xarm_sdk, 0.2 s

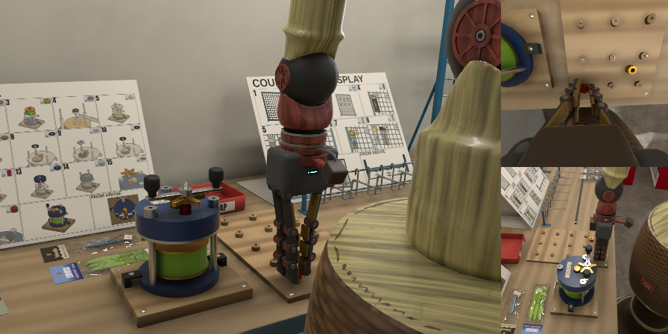R 271 -192 39, 0 0 -100, -64 -77 0, 17. Camera 84 472 385, 36 -89 -28, -93 -38 2
arm.set_servo_cartesian([271.2, -191.6, 39.4, -179.9, -0.1, -39.9])
arm.set_gripper_position(108)

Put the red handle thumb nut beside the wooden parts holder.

arm.set_servo_cartesian([271.0, -191.0, 38.1, -179.8, 0.0, -39.9])
arm.set_gripper_position(204)
